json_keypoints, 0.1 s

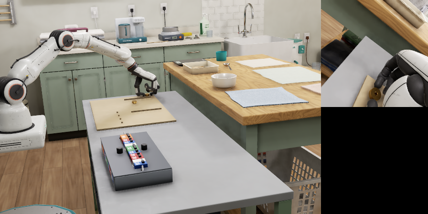R 763 418 7, -1 0 -100, 100 0 -1, 15, tips 24 41 154, 24 92 156, 9 61 105, -14 57 93, -30 56 84. Base. Camera 339 -1883 605, 20 94 -27, 97 -23 -5
{"arm": {"points": [763.7, 418.4, 127.3, 745.6, 418.3, 7.4, 780.2, 418.3, 7.2], "thumb": [24.0, 40.9, 154.4], "index": [24.4, 92.1, 156.2], "middle": [8.9, 61.5, 104.6], "ring": [-13.9, 57.0, 93.1], "little": [-29.9, 55.8, 84.1]}, "base": [0.0, 0.0, 0.000]}

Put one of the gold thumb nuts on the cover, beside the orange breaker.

{"arm": {"points": [764.0, 418.7, 127.6, 748.5, 418.7, 7.7, 777.9, 418.6, 7.5], "thumb": [24.0, 44.6, 154.9], "index": [24.4, 87.5, 156.6], "middle": [8.8, 61.7, 105.7], "ring": [-14.0, 57.1, 93.2], "little": [-29.8, 55.4, 84.2]}}
